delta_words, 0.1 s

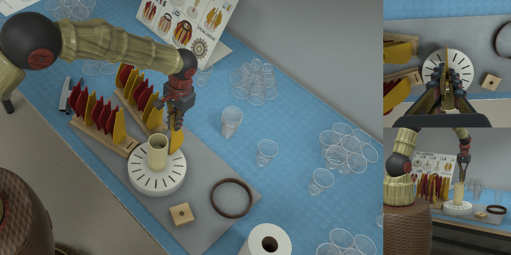R 45 1042 752, 0 100 -1, 70 0 -72, 3. Base. Camera 2096, 8 81 58, 100 -9 0

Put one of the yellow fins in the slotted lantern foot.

R left 1 down 5 tipaway 0 close 3
